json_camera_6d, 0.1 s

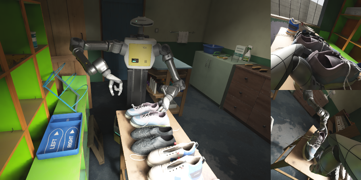R -139 26 1104, -2 99 17, 99 0 15, 13, tips 15 30 135, 16 71 135, 7 47 80, -11 43 71. L 133 161 1151, -80 58 16, -11 -41 91, 66, tips 11 -5 134, 27 -87 136, 8 -88 135, -11 -91 131. Base. Camera 869, 5 -90 -43
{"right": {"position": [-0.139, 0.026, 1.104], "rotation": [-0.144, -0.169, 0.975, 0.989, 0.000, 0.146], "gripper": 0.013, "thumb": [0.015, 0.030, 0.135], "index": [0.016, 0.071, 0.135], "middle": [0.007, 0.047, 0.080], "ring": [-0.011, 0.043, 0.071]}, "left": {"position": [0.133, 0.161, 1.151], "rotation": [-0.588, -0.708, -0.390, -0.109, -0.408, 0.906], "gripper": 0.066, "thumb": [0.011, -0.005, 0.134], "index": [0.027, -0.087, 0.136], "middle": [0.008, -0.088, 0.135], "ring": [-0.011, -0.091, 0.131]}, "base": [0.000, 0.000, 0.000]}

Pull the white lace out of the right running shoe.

{"right": {"position": [-0.111, 0.037, 1.117], "rotation": [-0.144, -0.163, 0.976, 0.990, -0.019, 0.143], "gripper": 0.013, "thumb": [0.015, 0.031, 0.134], "index": [0.016, 0.072, 0.135], "middle": [0.007, 0.047, 0.080], "ring": [-0.011, 0.043, 0.071]}, "left": {"position": [0.133, 0.169, 1.156], "rotation": [-0.589, -0.703, -0.399, -0.111, -0.418, 0.901], "gripper": 0.051, "thumb": [0.016, -0.057, 0.122], "index": [0.023, -0.057, 0.129], "middle": [0.006, -0.070, 0.131], "ring": [-0.011, -0.085, 0.131]}, "base": [0.000, 0.000, 0.000]}
